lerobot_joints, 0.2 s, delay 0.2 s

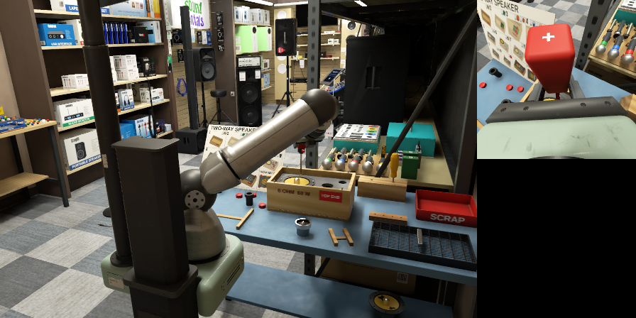R joints 58 58 63 88 -9 23 -55, 731 -100 241, 66 47 -59, 58 -81 0, 42. Torso joints 547. Base. Camera -688 -463 655, 86 40 -31, 40 -91 -4
{"j1.pos": 57.9, "j2.pos": 58.0, "j3.pos": 63.0, "j4.pos": 87.5, "j5.pos": -9.2, "j6.pos": 23.4, "j7.pos": -55.4, "grip.pos": 38, "t1.pos": 547.4, "forward.pos": 0.0, "left.pos": 0.0, "turn_left.pos": 0.0}

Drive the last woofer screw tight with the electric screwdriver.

{"j1.pos": 67.4, "j2.pos": 55.3, "j3.pos": 66.9, "j4.pos": 94.3, "j5.pos": -7.8, "j6.pos": 23.5, "j7.pos": -56.7, "grip.pos": 29, "t1.pos": 547.5, "forward.pos": 0.0, "left.pos": 0.1, "turn_left.pos": 0.0}
